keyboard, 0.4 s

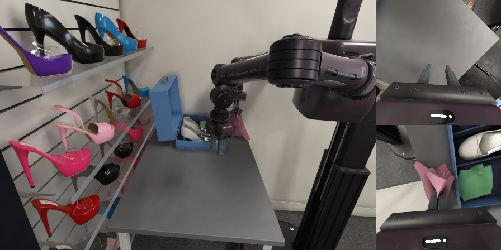R 309 472 1257, 4 100 -2, -98 5 21, 3. L 119 426 707, 0 100 0, 43 0 -90, 36. Base. Camera 629, 1 42 91, 100 -2 0

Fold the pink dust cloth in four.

R> d7 f10 w39 q7 l1 z2
